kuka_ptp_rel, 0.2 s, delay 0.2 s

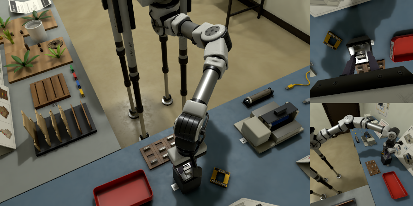R joints -11 107 106 64 68 84 -51, 846 -217 103, -1 0 -100, 4 -100 0, 34. Torso joints 539. Base. Camera 1190 -418 873, -63 22 -75, 40 91 -8

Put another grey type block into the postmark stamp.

PTP_REL {A1 -0.22, A2 1.30, A3 -0.78, A4 0.34, A5 -0.72, A6 1.14, A7 -0.26}
GRIP(35.0)
